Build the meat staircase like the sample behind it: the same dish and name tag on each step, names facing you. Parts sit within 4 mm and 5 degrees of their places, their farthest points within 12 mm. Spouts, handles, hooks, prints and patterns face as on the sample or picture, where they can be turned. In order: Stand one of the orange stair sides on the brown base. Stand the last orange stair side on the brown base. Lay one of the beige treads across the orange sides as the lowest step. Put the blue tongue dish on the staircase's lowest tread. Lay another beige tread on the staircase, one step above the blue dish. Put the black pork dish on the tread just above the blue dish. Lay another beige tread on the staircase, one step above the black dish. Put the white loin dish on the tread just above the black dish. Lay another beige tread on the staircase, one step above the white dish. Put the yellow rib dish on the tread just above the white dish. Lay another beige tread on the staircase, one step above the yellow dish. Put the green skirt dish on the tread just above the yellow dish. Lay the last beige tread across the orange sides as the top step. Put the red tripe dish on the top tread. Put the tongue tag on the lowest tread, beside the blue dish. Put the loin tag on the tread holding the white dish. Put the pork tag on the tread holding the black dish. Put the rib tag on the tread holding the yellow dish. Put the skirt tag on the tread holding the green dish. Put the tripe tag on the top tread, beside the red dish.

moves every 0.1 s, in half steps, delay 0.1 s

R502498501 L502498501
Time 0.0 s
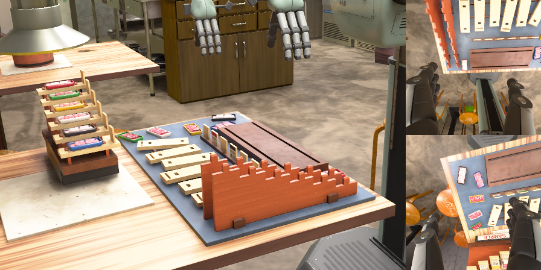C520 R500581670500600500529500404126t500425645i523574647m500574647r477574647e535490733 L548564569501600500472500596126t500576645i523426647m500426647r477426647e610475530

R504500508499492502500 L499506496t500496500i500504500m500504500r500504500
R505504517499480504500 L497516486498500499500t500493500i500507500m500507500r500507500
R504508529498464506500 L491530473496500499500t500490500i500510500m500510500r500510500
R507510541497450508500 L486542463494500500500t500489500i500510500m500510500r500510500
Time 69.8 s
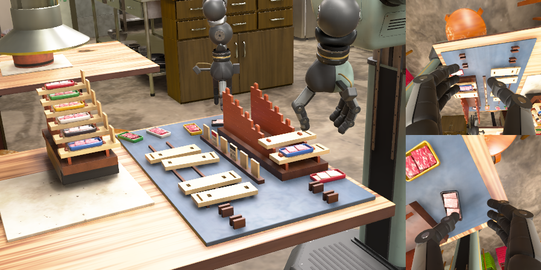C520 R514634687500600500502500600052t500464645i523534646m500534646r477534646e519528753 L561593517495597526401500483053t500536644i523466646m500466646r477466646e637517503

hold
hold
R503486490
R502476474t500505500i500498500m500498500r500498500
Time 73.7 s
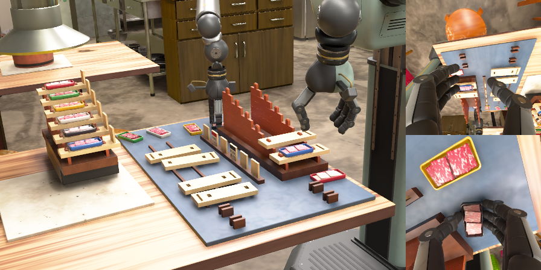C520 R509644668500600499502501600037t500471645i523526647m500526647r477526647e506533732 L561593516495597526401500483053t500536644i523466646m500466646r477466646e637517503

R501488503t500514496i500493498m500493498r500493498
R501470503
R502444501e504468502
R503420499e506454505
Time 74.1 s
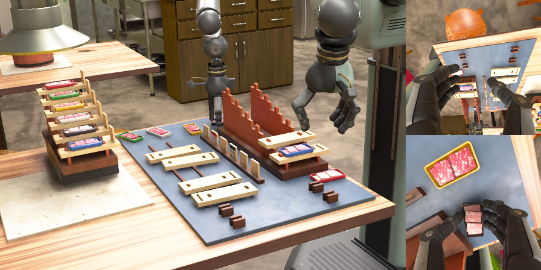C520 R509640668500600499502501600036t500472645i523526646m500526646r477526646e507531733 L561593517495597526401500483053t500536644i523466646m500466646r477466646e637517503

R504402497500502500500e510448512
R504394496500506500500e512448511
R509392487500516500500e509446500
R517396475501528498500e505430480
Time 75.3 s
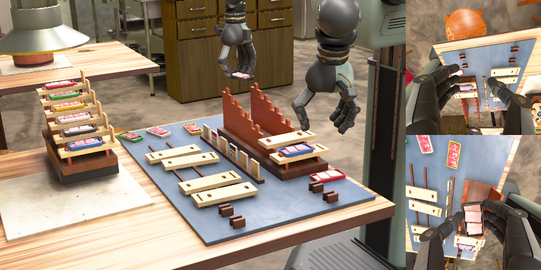C520 R526597642500600500584500554036t500472645i523526646m500526646r477526646e507498708 L561593516495597526401500483053t500536644i523466646m500466646r477466646e637517503

R544500435498574499500
R543504437498572499500
R546506436498572499500
R544508435498572499500
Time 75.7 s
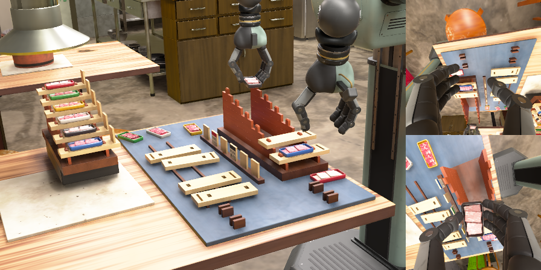C520 R534598629500600500600500509036t500472645i523526646m500526646r477526646e506499694 L561593516495597526401500483053t500536644i523466646m500466646r477466646e637517503

R545510433500574500500e508508412
R544512435500572500500e522492412
R547514434498572499500e527494415
R546518436498572499500e522514421
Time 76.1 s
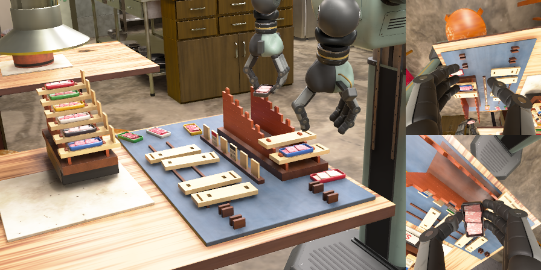C520 R544600614500600501590501457036t500472645i523526646m500526646r477526646e508499675 L561593516495597526401500483053t500536644i523466646m500466646r477466646e637517503

R544526435498572499500
R541532436498570499500
R538546443498562499500
R528564458500546500500
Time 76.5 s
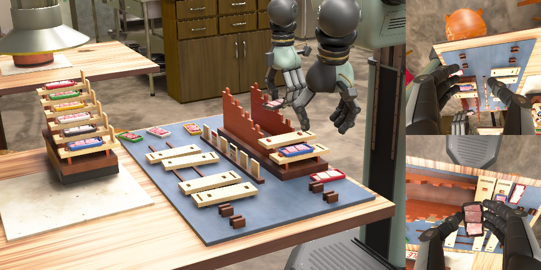C520 R553607600500600500556500417036t500472645i523526646m500526646r477526646e513505657 L561593516495597526401500483053t500536644i523466646m500466646r477466646e637517503

R519570476500530500500
R508558493497512501500
R502538501e499522493
R500514504e502504496
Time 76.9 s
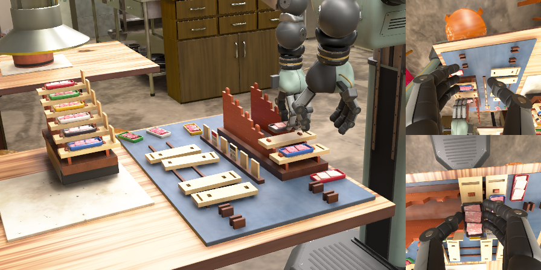C520 R556621595500600500540500408036t500472645i523526646m500526646r477526646e516516648 L561593516495597526401500483053t500536644i523466646m500466646r477466646e637517503

hold
hold
hold
R499500502
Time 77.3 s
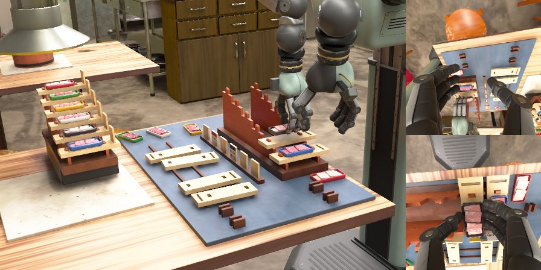C520 R557622595500600500540500408036t500472645i523526646m500526646r477526646e516517648 L561593516495597526401500483053t500536644i523466646m500466646r477466646e637517503

R499504502
R501506503
R501506503499502502500
R501508503
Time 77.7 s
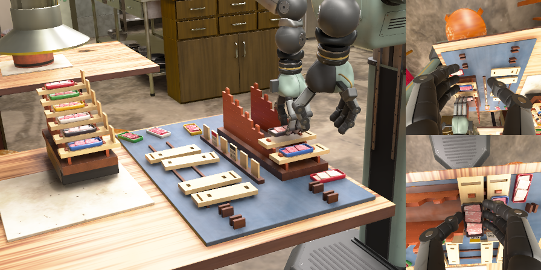C520 R556623595500600500540500408036t500472645i523526646m500526646r477526646e516517647 L561593516495597526401500483053t500536644i523466646m500466646r477466646e637517503

R501510503
R502510501
R502508501
R501508503
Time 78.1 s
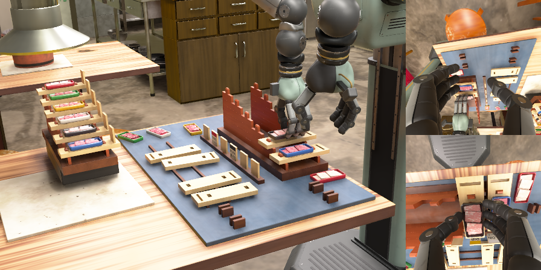C520 R556625594500600500539500408036t500472645i523526646m500526646r477526646e516519647 L561593516495597526401500483053t500536644i523466646m500466646r477466646e637517503

R501506503
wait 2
Rt500510498i500494499m500494499r500494499
Rt500504500i500498500m500498500r500498500
Rt500499500i500501500m500501500r500501500
hold
Ri500501500m500501500r500501500
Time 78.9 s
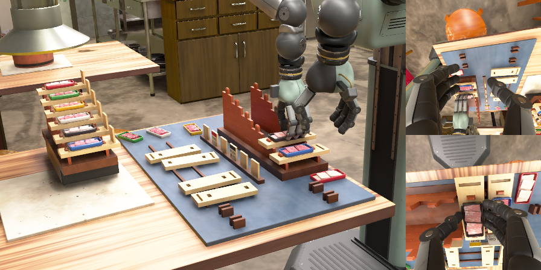C520 R556626594499600500539500408039t500470645i523527647m500527647r477527647e516520646 L561593516495597526401500483053t500536644i523466646m500466646r477466646e637517503

Rt500499500i500501500m500501500r500501500
Rt500498500i500503500m500503500r500503500
Rt500496500i500504500m500504500r500504500
Ri500503500m500503500r500503500
Rt500498500i500502500m500502500r500502500
R501496503
R501482503i500501500m500501500r500501500
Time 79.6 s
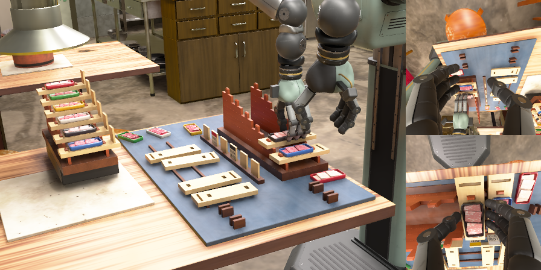C520 R556626594499600500539500408046t500467645i523531647m500531647r477531647e516520646 L561593516495597526401500483053t500536644i523466646m500466646r477466646e637517503

R496464503
R476448504
R451440504500502500500
R422456503500504500500
